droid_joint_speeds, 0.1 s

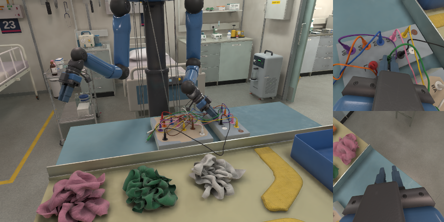R joints 42 3 122 0 -88 0, 431 -531 254, 45 -40 -80, -66 -75 0, 21. L joints -23 -6 94 -46 -83 87, 445 231 70, 36 62 -70, 87 -50 0, 10. Torso joints 837. Base. Camera 1483 -239 630, -89 17 -42, 20 98 -3

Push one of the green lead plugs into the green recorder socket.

[0.00, 0.00, 0.01, 0.00, 0.00, 0.00, 0.78, 0.02, 0.00, -0.01, 0.00, 0.02, -0.01, 1.00, 0.000, 0.000, 0.000, 0.00]
